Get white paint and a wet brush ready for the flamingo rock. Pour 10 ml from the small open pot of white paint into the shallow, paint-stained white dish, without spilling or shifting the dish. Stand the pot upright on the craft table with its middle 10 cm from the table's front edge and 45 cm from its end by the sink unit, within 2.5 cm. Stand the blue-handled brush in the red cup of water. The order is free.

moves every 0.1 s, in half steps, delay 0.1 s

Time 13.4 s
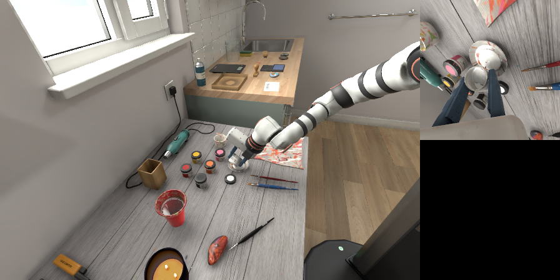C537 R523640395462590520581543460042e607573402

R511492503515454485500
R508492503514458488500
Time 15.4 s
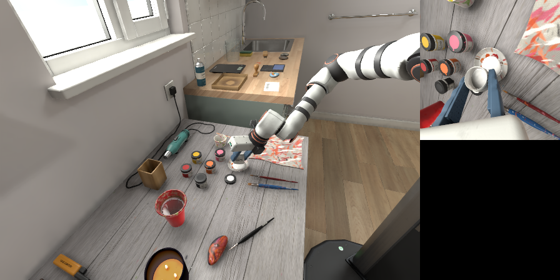C537 R526636399462590520589529536042e603555411

R500498500503494501500
R502500499503496501500
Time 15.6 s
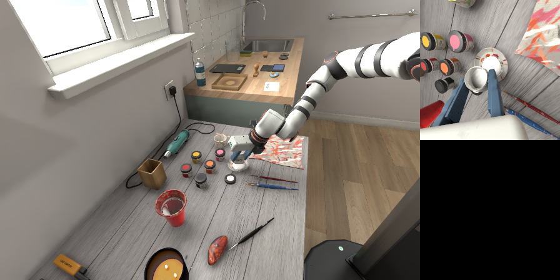C537 R526636399461590520588529538042e602554411

R502498499502496499500
R500498500502496499500
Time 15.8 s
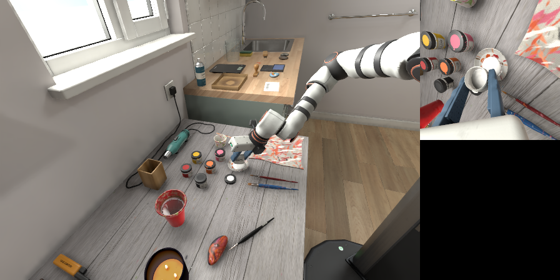C537 R526636399461590520587529540042e602553411

R500500500503496501500
R502500499503496501500
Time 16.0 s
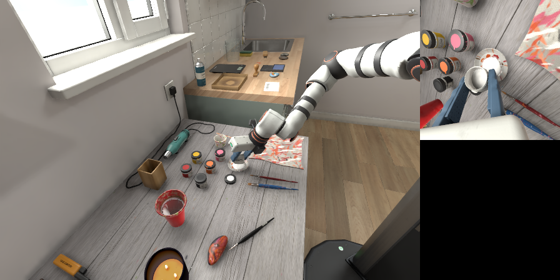C537 R526636399460590520586529541042e602554411

R502498499502496499500
R502498499502496499500
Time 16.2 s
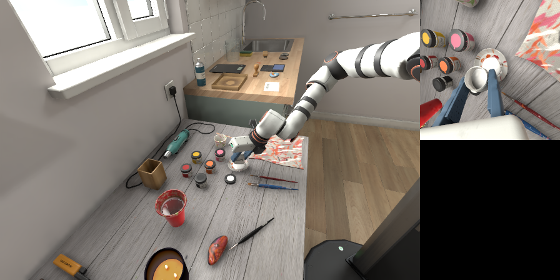C537 R526636399460590520586528543042e602553411

R500498500503496501500
R500498500503496501500
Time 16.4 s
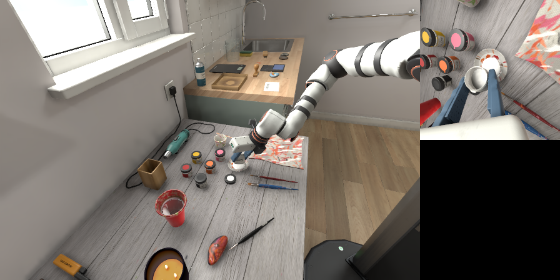C537 R526636400460589520585528545042e601552411

R502498499503496501500
R502500499503496501500
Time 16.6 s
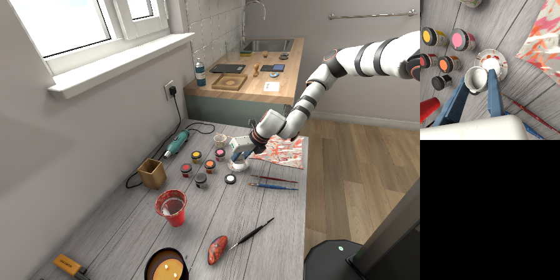C537 R526636400459589521584528546042e601552412

R502500499502496499500
R500498500502496499500
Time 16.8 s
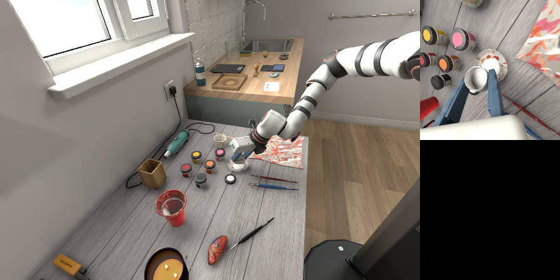C537 R526636400459589521583527548042e601552411

R500498500503496501500e506506499
R502498499503496501500e508510498
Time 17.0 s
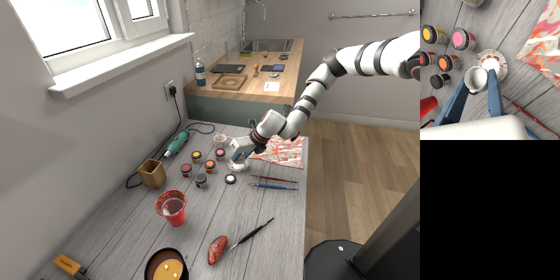C537 R526636400459589521583527549042e602552411

R502498499e502502499
R502498499503498501500e498498501
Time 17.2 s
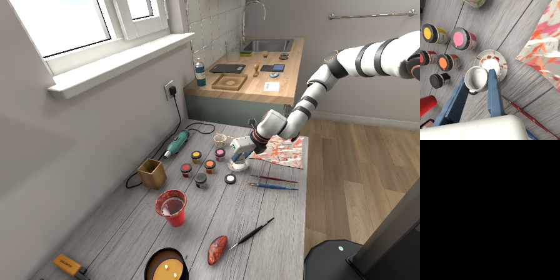C537 R526636400459589521582527550042e602553411

R500498500503496501500e498498501
R499500498502496499500e500500500
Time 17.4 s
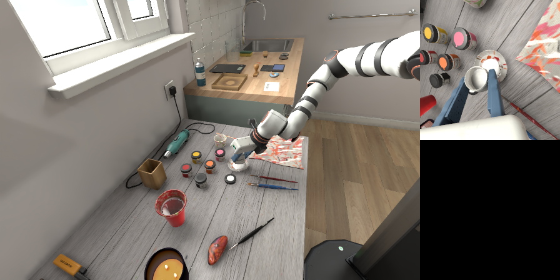C537 R526636400458588521581526552042e602552411

R502498499502496499500
R502498499503496501500e500498500
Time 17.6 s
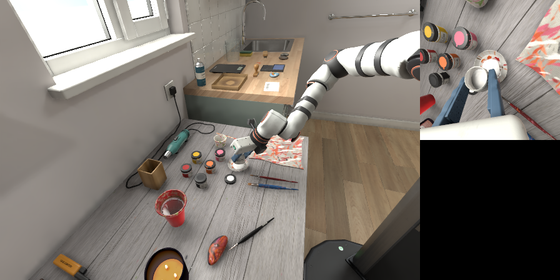C537 R526636400458588521581526553042e600550412

R501498497503496501500e512518498
R501498497503496501500e504508500
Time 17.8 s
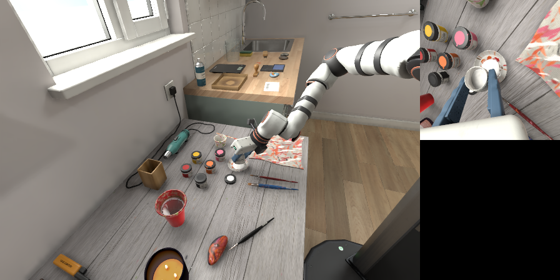C537 R526636400457588521580525555042e602552412

hold
R500498500502498499500
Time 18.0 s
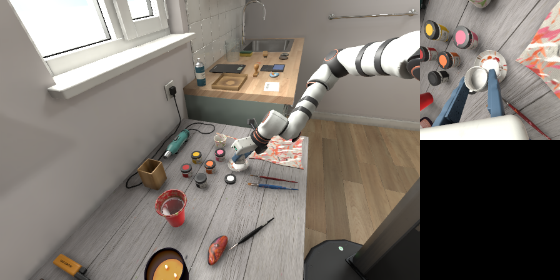C537 R526636400457588522579525556042e602552412

R500498500503496501500
R502500499503496501500
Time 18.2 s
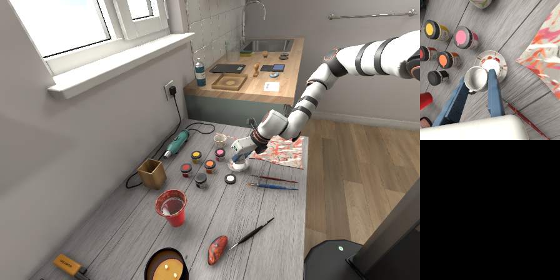C537 R526636400457587522578524557042e602551412

R502498499503496501500
hold
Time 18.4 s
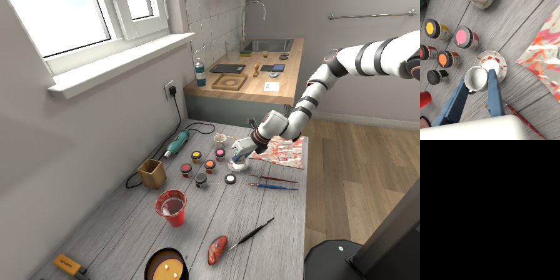C537 R526636400456587522577524559042e602551412

R501498497502498499500
hold
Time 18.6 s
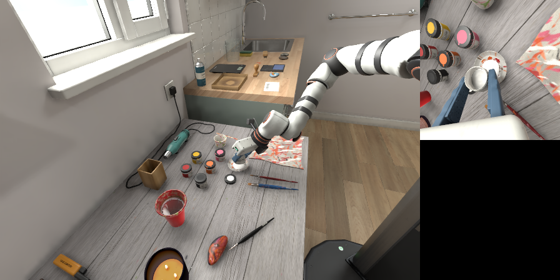C537 R526636400456587522577523559042e602551412

hold
hold
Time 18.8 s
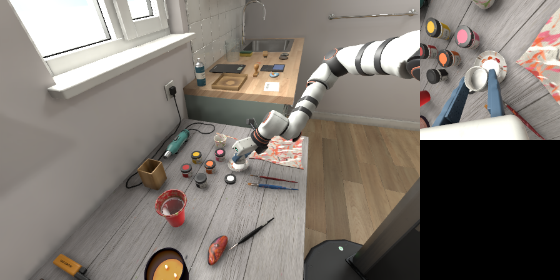C537 R526636400456587522577523560042e602551412

hold
hold
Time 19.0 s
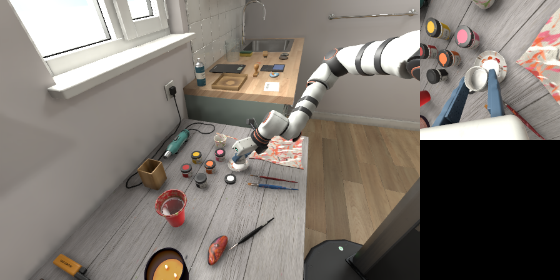C537 R526636400456587522577523559042e602551412

hold
hold
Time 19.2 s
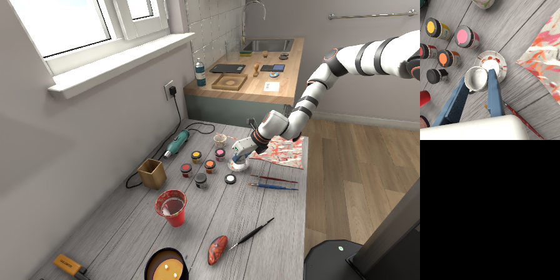C537 R526636400456587522577523559042e602551412

hold
hold
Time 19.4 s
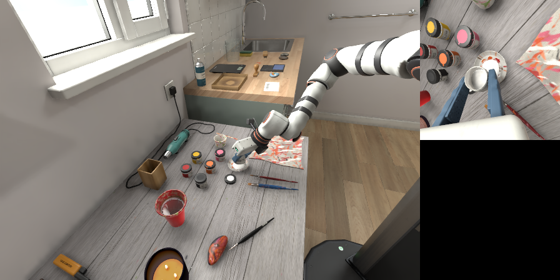C537 R526636400456587522577523559042e602551412

R500498500505494502500
R501494502511486503500
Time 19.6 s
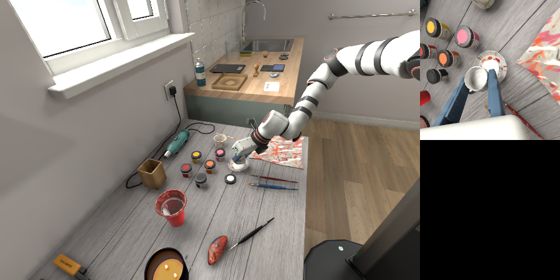C537 R526636400456587523576523561042e602552412

R499490503519476506500
R500488500527468508500e517508502
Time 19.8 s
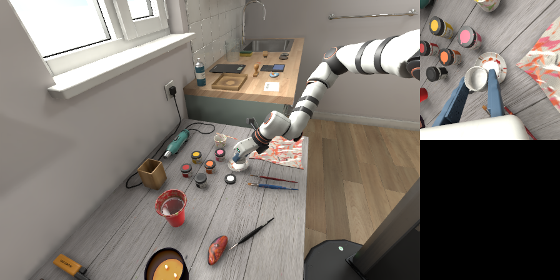C537 R526635401452584525569519569042e601549412

R504486491533466512500
R509486475536466517500
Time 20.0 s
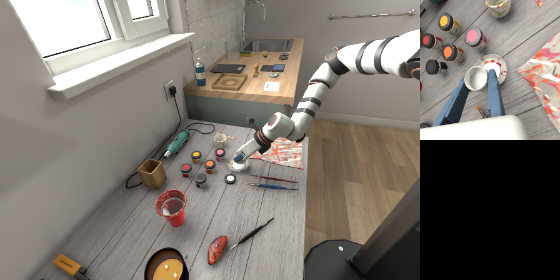C537 R526634400445578528559512580042e607555412

R520488447533462519500
R527492423526458516500
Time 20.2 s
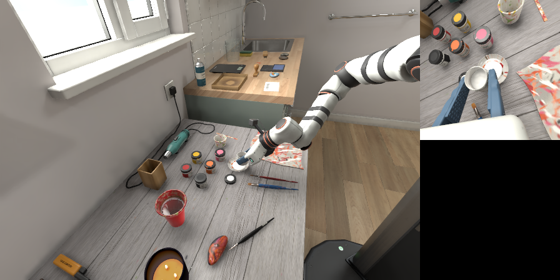C537 R528632395435570529546505589042e618566407

R531496409516456510500
R534500405505456504500
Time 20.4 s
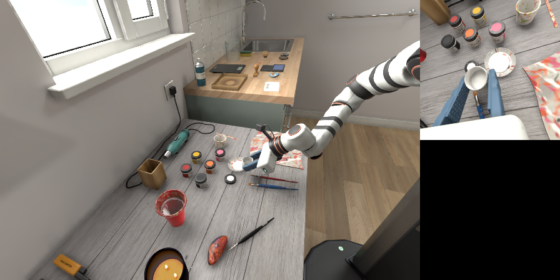C537 R531631385428566523530499595042e626573402

R536502404500456500500
R536504404499458498500
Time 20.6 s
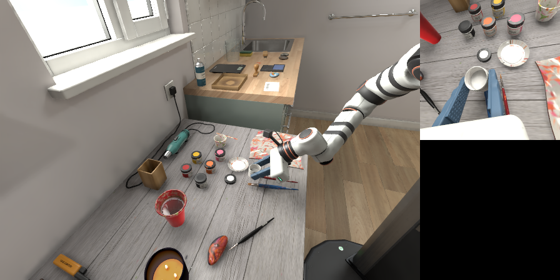C537 R535631375425565511514499599042e633575398

R537510406497468499500
R535520412497480499500
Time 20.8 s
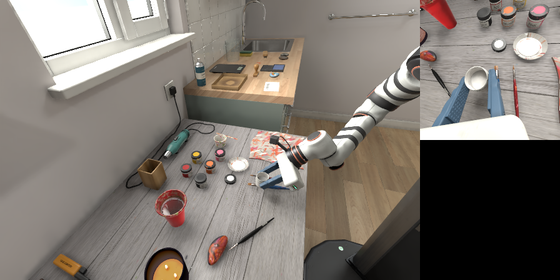C537 R539632365424565502501498600042e640580389

R526532432497488499500
R517542455
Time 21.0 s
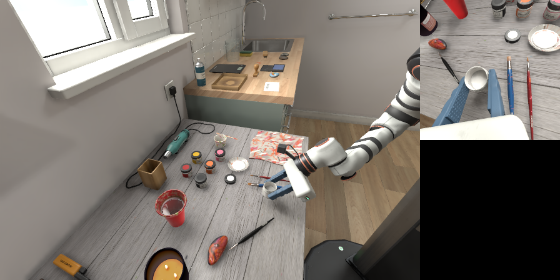C537 R542636357424565499497498600042e646585377

R509540475
R504532487
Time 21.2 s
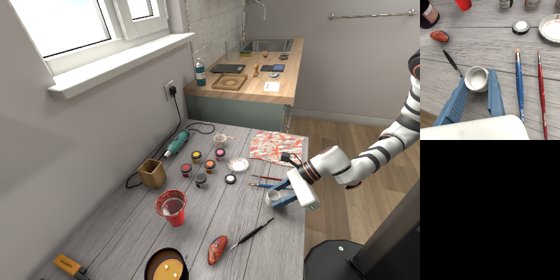C537 R543640354424565498496499600042e647587372

R503522494
R502514495499500498515
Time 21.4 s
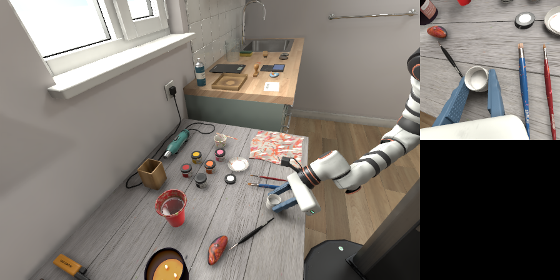C537 R544643354424565497496499600042e647588371

hold
hold
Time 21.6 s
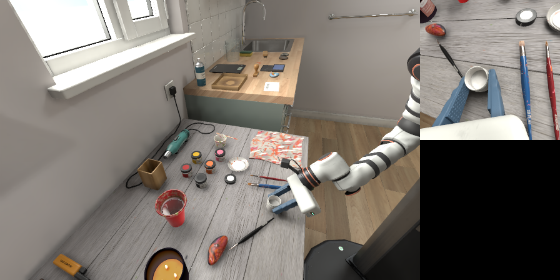C537 R544644354425566497496499600042e647588370

hold
hold
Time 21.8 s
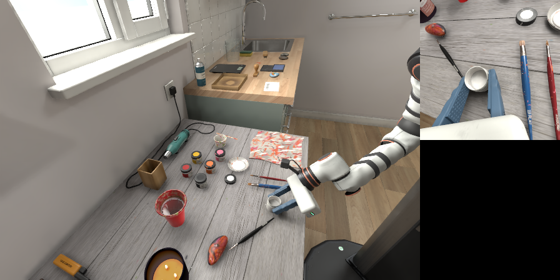C537 R544644354425566497496500600042e647588370

hold
hold
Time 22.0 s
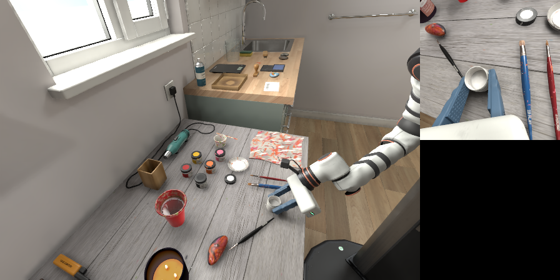C537 R544644354425566497496500600047e647588370

hold
hold
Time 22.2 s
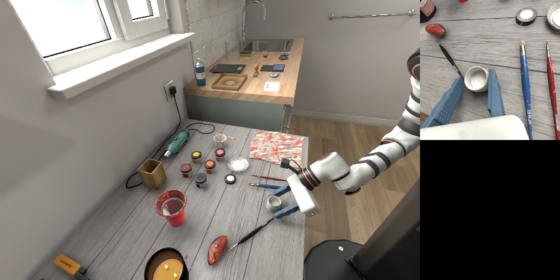C537 R544644354425566497496500600057e647588370

R499500503
R499500507
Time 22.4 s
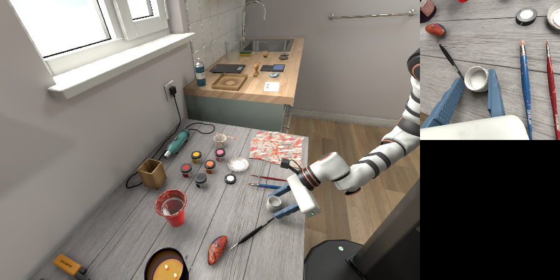C537 R544643354425566497496500600057e647588371

hold
R500500500
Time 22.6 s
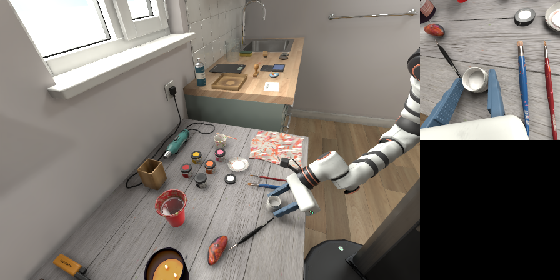C537 R544644355425566497496500600057e647587372

hold
hold
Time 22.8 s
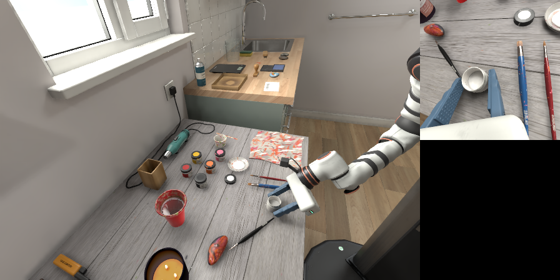C537 R544644355425566497496500600057e647587372

hold
hold
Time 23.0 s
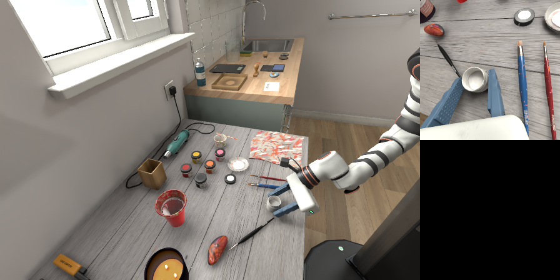C537 R544644355425566497496500600057e647587372

hold
hold
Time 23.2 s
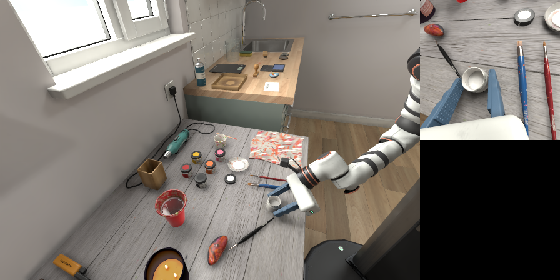C537 R544644355425566497496500600057e647587372

hold
hold
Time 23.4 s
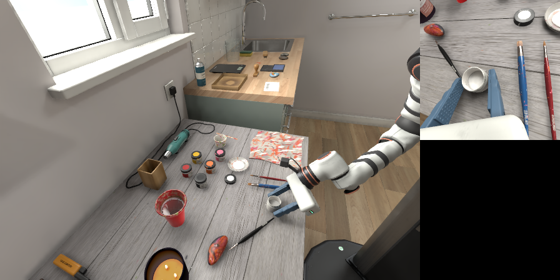C537 R544644355425566497496500600057e647587372

hold
hold
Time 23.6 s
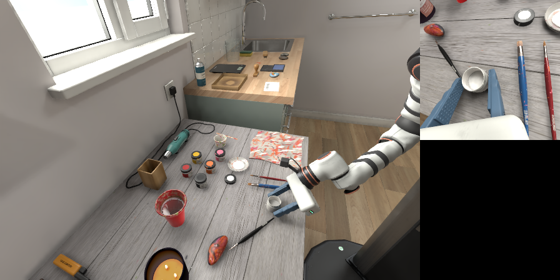C537 R544644355425566497496500600057e647587372

hold
R503488501498502501500
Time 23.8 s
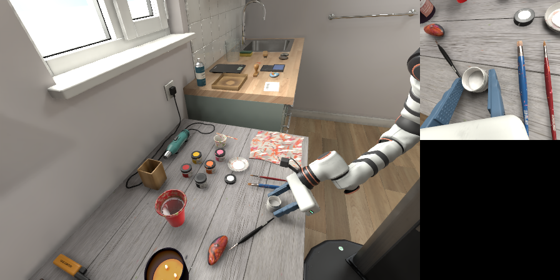C537 R544644355425566497496500600057e647587372

R509474504496504502500
R532462517496510502500
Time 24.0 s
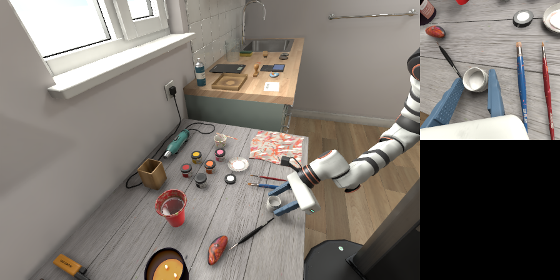C537 R545641356424565497498501600057e648586373

R549460533498516501471
R552474547501524502500
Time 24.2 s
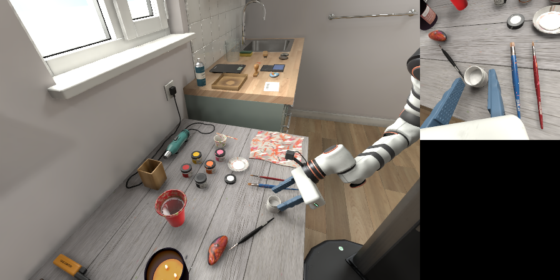C537 R551636359424565501504502600057e653581377

R543492556504530503500
R528500544505524502500
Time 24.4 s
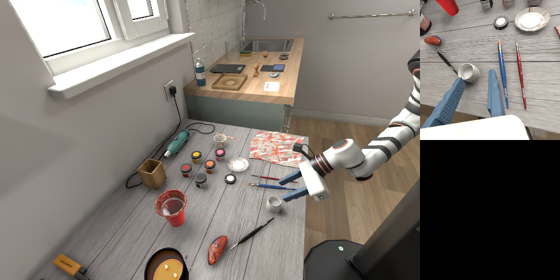C537 R556635366424565510515502599035e655577382

R514500527505514502500
R506500512503508501500
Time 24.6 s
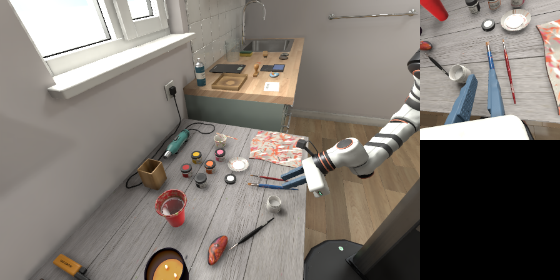C537 R558635369425564515520500598028e656575383

hold
hold
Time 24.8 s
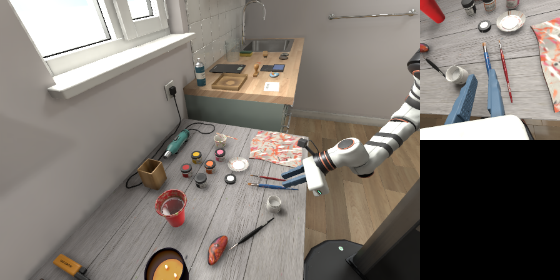C537 R558635370425564516522500598028e656575383

hold
hold
